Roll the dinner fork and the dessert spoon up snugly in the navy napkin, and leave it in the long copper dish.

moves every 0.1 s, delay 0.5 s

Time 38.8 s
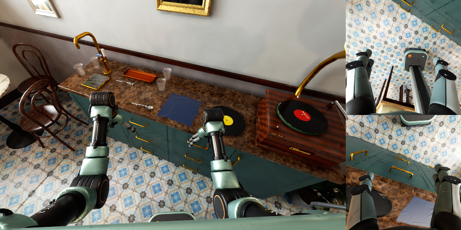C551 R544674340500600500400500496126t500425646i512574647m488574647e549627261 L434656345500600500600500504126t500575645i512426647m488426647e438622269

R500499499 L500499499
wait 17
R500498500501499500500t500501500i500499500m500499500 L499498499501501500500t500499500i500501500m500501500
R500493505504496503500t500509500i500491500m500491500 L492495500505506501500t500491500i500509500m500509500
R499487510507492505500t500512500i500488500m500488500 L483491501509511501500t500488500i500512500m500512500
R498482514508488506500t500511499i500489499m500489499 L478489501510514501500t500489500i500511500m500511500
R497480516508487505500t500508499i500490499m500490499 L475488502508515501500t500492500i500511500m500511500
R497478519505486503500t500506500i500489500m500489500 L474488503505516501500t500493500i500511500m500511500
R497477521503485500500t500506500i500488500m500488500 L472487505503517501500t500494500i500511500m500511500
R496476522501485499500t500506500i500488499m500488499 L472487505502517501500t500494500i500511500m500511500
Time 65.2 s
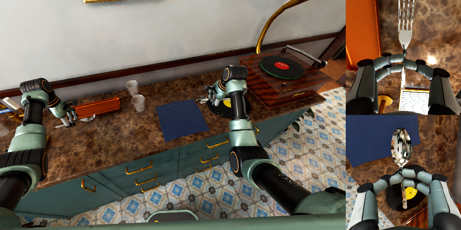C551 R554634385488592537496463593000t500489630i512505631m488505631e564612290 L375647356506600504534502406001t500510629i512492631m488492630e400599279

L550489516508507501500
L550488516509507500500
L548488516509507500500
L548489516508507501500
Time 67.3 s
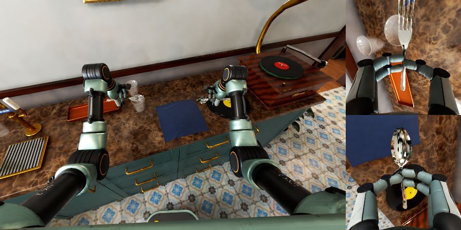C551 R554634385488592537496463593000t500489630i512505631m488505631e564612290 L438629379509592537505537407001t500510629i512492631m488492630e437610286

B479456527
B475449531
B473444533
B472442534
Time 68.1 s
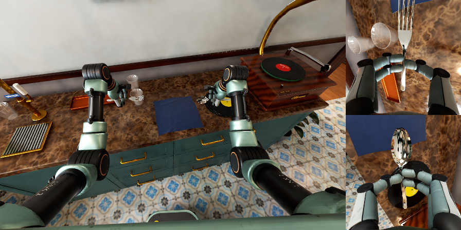C551 R554634384488592537496463593000t500489630i512505631m488505631e562612290 L438629379509592538505537407001t500510629i512492631m488492630e435611288

L497501500 B486471518
B492484510
hold
hold
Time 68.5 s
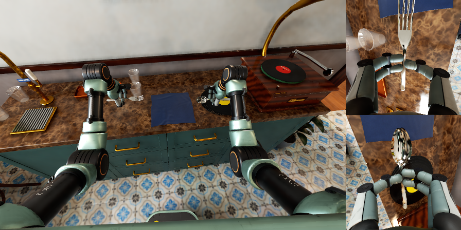C551 R554634385488592537496463593000t500489630i512505631m488505631e561612291 L438629380508592538504537407001t500510629i512492631m488492630e434611288

hold
hold
hold
hold
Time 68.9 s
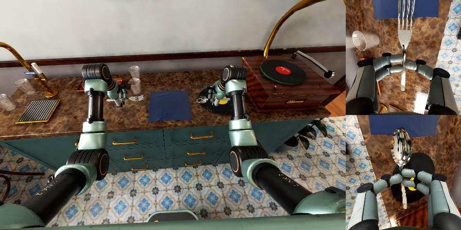C551 R553635385488592537496463593000t500489630i512505631m488505631e562612291 L437629380508592538504537407001t500510629i512492631m488492630e435610287

hold
hold
hold
hold
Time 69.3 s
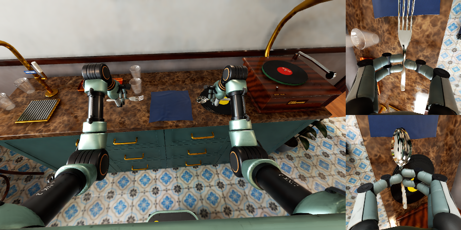C551 R554634384488592536496463593000t500489630i512505631m488505631e564612289 L438630379509592537505537407001t500510629i512492631m488492630e438610285

R483503503499500501500
R466508507498500501500
R454512510497499501500
R450513512496499502500
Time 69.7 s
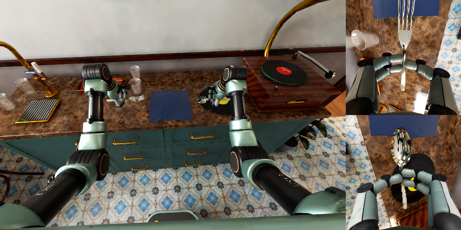C551 R554634385488592537496463593000t500489630i512505631m488505631e564612290 L438630379508592537505537407001t500510629i512492631m488492630e437611286

R449513512496500502500
R449513512497500502500
R451512511497499502500 Li500507496m500505498
R452512511497499502500
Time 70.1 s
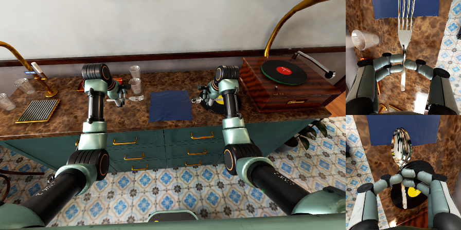C551 R545637387487593534496465594000t500489630i512505631m488505631e558610291 L438629379508592538504537407001t500510629i512492631m488492630e437611286

R456516508499500502500
R459521506502500502500t500503498i500496496m500499500
R469524502505500502500
R477525499507500502500
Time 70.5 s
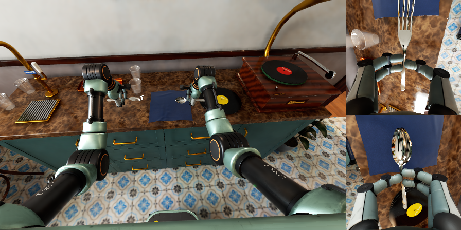C551 R521644393484595528496471596000t500489630i512505631m488505631e544599298 L438630379508592538505537407001t500510629i512492631m488492630e437611285

R487522497506500501500
R491515497505500501500
R496508497504500500500
hold
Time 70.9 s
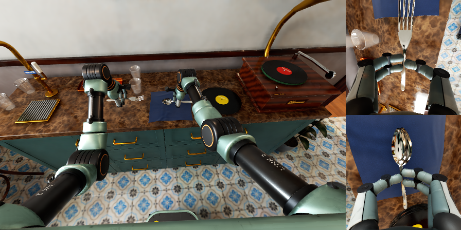C551 R505652396482594528496471596000t500489630i512505631m488505631e539590303 L438630379509592537505537407001t500510629i512492631m488492630e437611285

hold
Ri500498499
Rt500503498i500500502m500497499
Ri500500502
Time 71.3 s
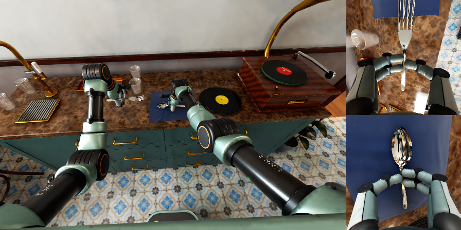C551 R498660396481592535497464593000t500489630i512505630m488505631e535590302 L438630379509592537505537407001t500510629i512492631m488492630e437611285

hold
Ri500499500m500497498
R502498497t500503499
hold
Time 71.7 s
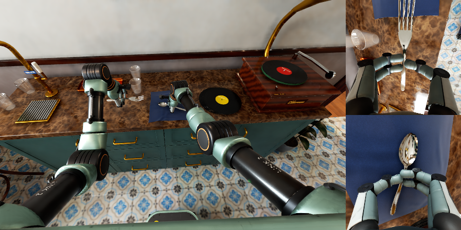C551 R498661396481591536497463593000t500491629i512502628m488505631e535592300 L438630379509592537505537407001t500510629i512492631m488492630e437611285

hold
Rt500502499m500496498
Rt500501499m500498499
Rt500499500m500500499
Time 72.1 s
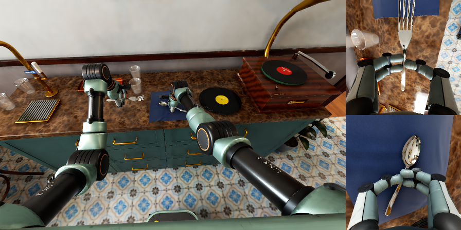C551 R498661396481591536497463593000t500491629i512502629m488505631e535592300 L438629379509592537505537407001t500510629i512492631m488492630e437611285

Rt500498500i500502500m500502500
Rt500497500i500503500m500503500
Rt500496500i500505500m500505500
Rt500492500i500512501m500510500
Rt500492500i500511501
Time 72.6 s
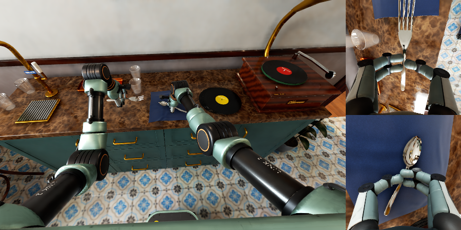C551 R499661396481591536497463593000t500491629i512502629m488505631e535592300 L438630379509592537505537407001t500510629i512492631m488492630e437611285

Rt500496500
Ri500504501 Lt500494497i500508495
Rm500501499
hold
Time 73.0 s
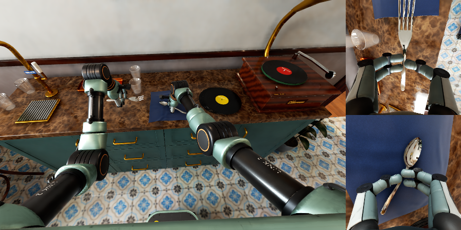C551 R499661396481591536497463593003t500487629i512506629m488509631e535592300 L438630379509592537505537407001t500510629i512492631m488492630e437611285

Ri500501500
hold
hold
R503490498498500500500
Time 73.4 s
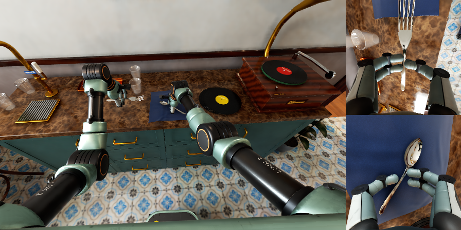C551 R499661396481591536497463593017t500482629i512515630m488516631e535592300 L438630379509592537505537407001t500510629i512492631m488492630e437611285

R508481498495499500500
R519475497494497499500
R530476493493495497500 L504500499
R541483489494491495500 L517505503498500500500
R548489487495488494500 L533511507496500499500
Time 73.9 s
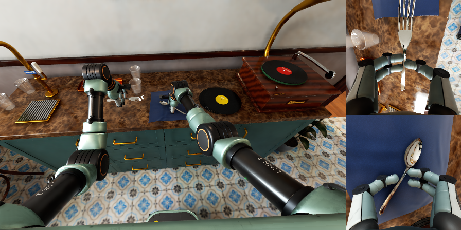C551 R499661396481591536497463593017t500482629i512516631m488516630e535592301 L438630379509592537505537407001t500510629i512493631m488492630e437611285

R553494485496487493500 L545516511495500499500
R552495485497487494500 L549518511495500499500
R552494485497487494500 L550518511495500499500
R550494485496487493500 L549518511495500499500
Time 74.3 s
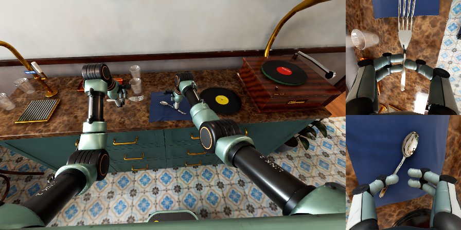C551 R506653395482594528492471595017t500482629i512517631m488516630e538592301 L439630379509592538505537407001t500510629i512493631m488492630e438611285

R549494486496487493500 L547518511495500498500
R548494486497487493500 L547519511495500498500
R542495488497489494500 L544522509498501498500
R534496490497491495500 L540525507501501498500
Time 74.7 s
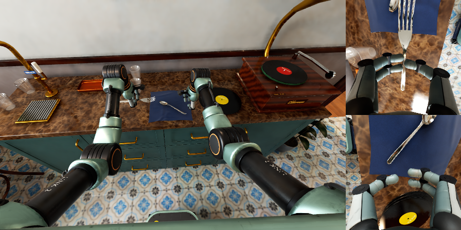C551 R529649389487597519470478593017t500482629i512517631m488516630e549601298 L457638384510595530505529405001t500510629i512493631m488492630e452605291

R522496493 L532528503503500498500
R507498496500498499500 L521525500506500498500
L512521498506501498500
R498499498 L507515498505501498500
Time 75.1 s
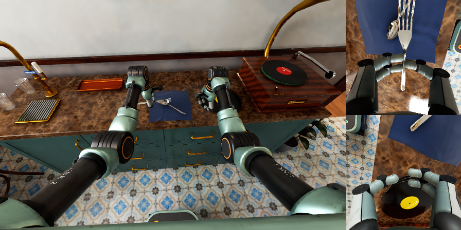C551 R548647384492599513453485587017t500482629i512517631m488516630e557604297 L475645389512597523506522403001t500510629i512493631m488492630e459596296

L503507498
hold
hold
hold
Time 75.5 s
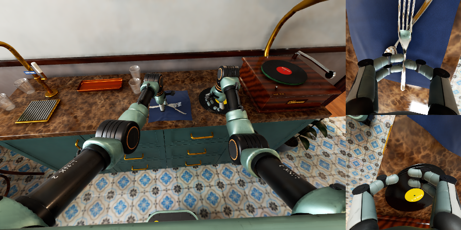C551 R557647381496599510445489583017t500482629i512517631m488516630e561605297 L489657391514596526505525403001t500510629i512493631m488492630e463590299

hold
hold
R498499499
R497499500 L498498498
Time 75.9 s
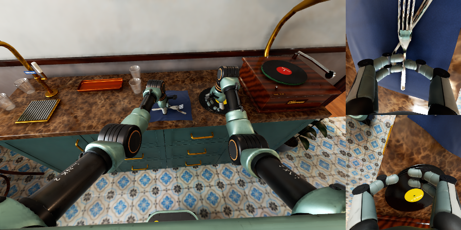C551 R557647381496599510445489583017t500482629i512517631m488516630e562605297 L492661392516594530505529404001t500510629i512493631m488492630e464592297

hold
hold
hold
L499499497t500494497i500507495m500504498
Lt500497499i500503498m500502499
